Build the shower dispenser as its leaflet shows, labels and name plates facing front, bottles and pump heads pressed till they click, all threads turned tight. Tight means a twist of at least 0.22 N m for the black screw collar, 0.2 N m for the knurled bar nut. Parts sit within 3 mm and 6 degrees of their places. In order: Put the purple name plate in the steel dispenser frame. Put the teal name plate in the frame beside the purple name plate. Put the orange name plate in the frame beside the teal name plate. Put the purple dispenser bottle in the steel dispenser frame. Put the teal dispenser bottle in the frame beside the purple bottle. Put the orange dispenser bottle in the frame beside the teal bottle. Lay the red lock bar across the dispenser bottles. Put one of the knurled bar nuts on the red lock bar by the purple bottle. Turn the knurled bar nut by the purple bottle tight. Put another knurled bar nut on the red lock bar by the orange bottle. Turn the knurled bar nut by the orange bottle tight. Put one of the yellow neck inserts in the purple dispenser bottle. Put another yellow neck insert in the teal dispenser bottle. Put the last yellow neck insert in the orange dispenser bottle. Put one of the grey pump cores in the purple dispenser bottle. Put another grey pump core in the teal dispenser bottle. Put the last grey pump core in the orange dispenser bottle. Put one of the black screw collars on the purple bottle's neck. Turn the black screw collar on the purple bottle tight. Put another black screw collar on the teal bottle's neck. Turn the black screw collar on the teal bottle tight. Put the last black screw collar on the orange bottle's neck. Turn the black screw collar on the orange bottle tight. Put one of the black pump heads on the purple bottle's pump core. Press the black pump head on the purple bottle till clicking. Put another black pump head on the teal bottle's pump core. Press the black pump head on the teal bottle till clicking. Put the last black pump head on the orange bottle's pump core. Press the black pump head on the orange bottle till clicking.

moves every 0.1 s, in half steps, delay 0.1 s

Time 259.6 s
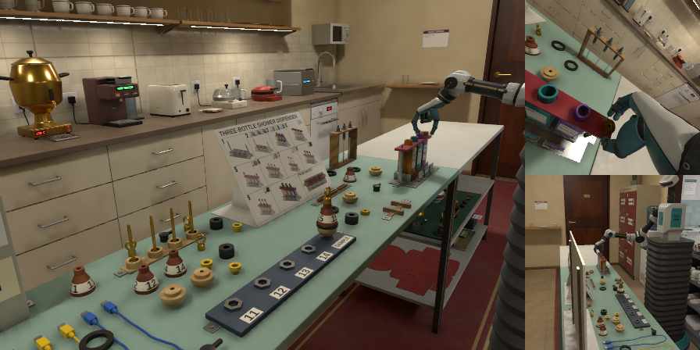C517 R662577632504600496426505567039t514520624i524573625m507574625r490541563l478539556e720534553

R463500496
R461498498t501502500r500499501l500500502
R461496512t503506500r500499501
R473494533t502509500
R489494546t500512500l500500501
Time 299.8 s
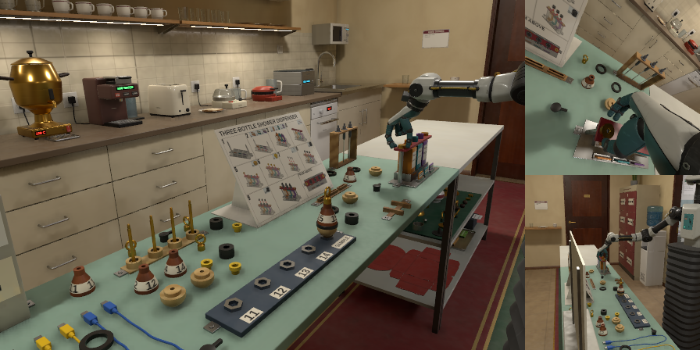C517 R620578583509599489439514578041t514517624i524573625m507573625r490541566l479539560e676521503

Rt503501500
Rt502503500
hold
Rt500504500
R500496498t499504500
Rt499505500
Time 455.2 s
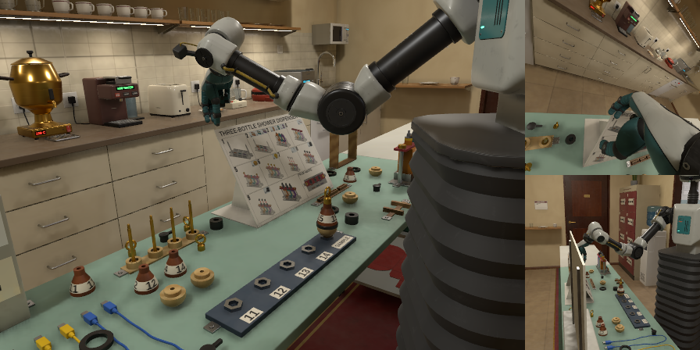C517 R465538499500600500463500593050t515514624i523579626m506579625r490540566l478539559e541526449

hold
hold
hold
hold
hold
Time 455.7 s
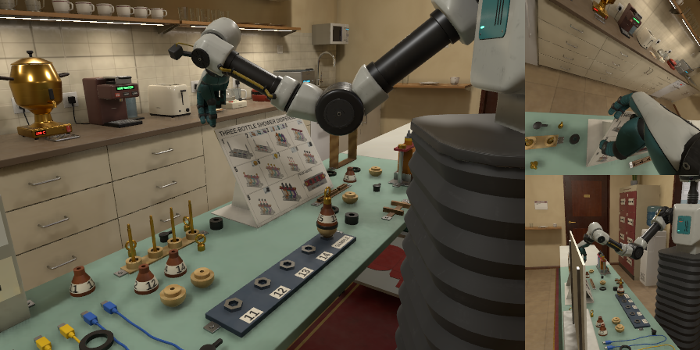C517 R465538499500600499462500593050t515514624i523579626m506579625r490540566l478539559e541526449

hold
hold
hold
R502518498500498498500t500502500i500499500m500499500
R502544498502494498500t501508499i500496499m500496499r500500499l501500499
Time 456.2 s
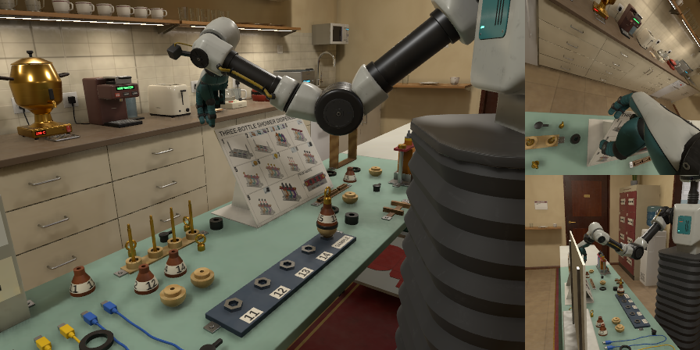C517 R465539499500600499462501592050t515514624i523579626m506579625r490540566l478539559e541526449

R500574498503488495500t500504500i500498500m500498500r500501500l501500500
R500590500505486493500t500499500r500500501
R500608500505484491500m500501501r500500501
R500616500507482491500i500501500
R500618500507480491500
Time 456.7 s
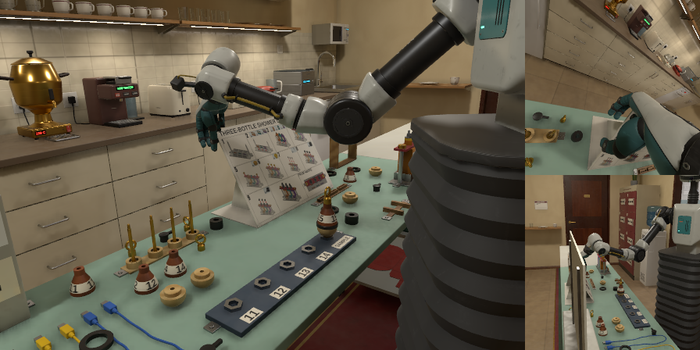C517 R465563499507600503451500587046t515516624i523577626m506578625r490540566l479539559e547533447

R500618500509478490500
R500616500509480492500
R500612500507480493500
R500598498505484495500
R500582498506486497500
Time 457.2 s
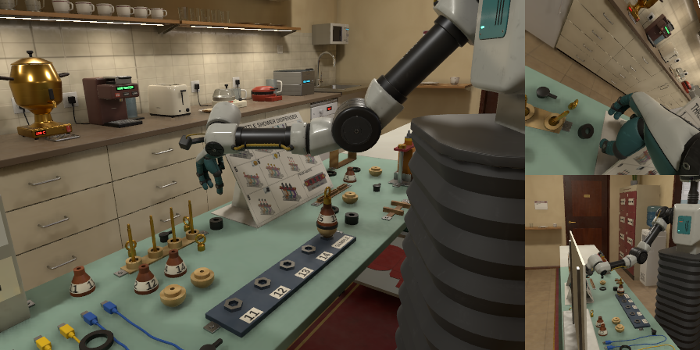C517 R465590500513599510438500578047t515516624i523578625m506578625r490540566l479539559e548534446

R499560496504492499500
R502544498502496500500
R502522498502498500500
hold
hold
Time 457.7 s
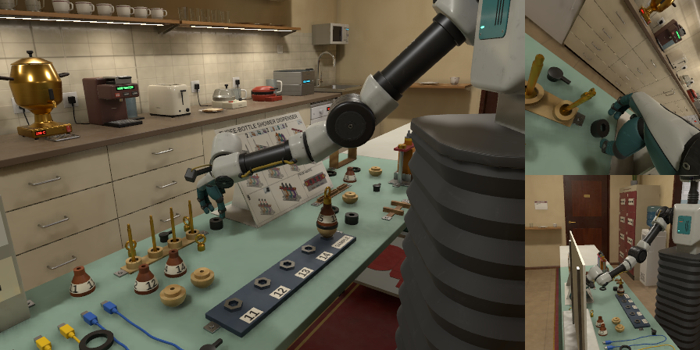C517 R465602500514598513434500575047t515516624i523578625m506578625r490540566l479539559e545532445

hold
hold
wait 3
R502510500
R500526500
R502532500
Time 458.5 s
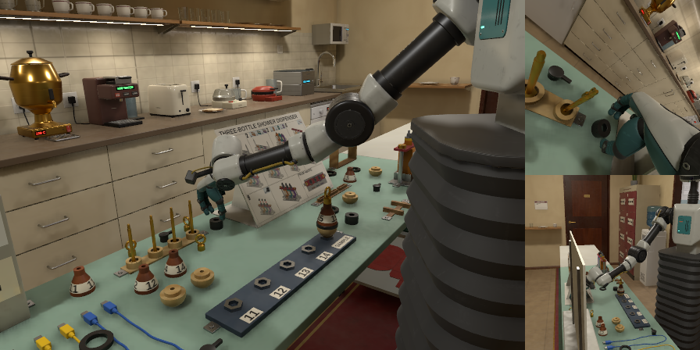C517 R465605500514598513434500575047t515516624i523578625m506578625r490540566l479539559e544530446

R500524498
R502512498
hold
R504496497
hold
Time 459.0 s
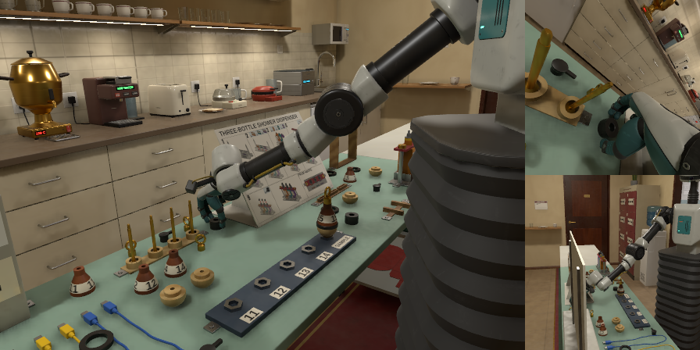C517 R464609500514598513434499575047t515516624i523578625m506578625r490540566l479539559e540526446

hold
hold
Rt500505500i500495500m500495500
hold
Ri500495500m500495500
Rt500504500i500495500m500495500
